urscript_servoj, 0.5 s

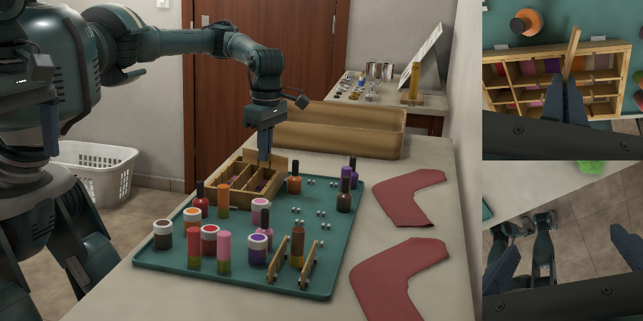R joints 117 76 -89 128 -67 107 -124, 310 -301 270, 0 0 -100, 0 -100 0, 110. L joints 82 73 -86 119 -94 88 37, 384 318 106, 1 0 -100, -15 -99 0, 3. Torso joints 382. Base. Camera 886 -786 520, -43 84 -33, 89 46 2
servoj([2.0458, 1.3256, -1.5495, 2.2312, -1.1706, 1.8720, -2.1726]) # right
rq_move(0) # right
servoj([1.4308, 1.2696, -1.4925, 2.0713, -1.6379, 1.5387, 0.6540]) # left
rq_move(248) # left
set_torso([0.382])
set_base([0.000, 0.000, 0.0000])

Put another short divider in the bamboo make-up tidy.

servoj([1.3784, 1.4625, -1.4986, 2.1913, -1.6551, 1.4880, 0.8820]) # left
rq_move(255) # left
